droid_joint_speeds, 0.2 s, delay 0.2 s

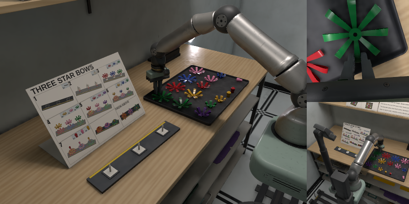R joints 7 55 4 72 -4 52 22, 682 -49 820, 1 0 -100, 40 92 1, 11. Torso joints 494. Camera 50 863 1455, 49 -68 -53, -81 -59 0

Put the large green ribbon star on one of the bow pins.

[0.00, -0.05, 0.00, 0.01, 0.00, 0.04, 0.00, 0.94, 0.001]
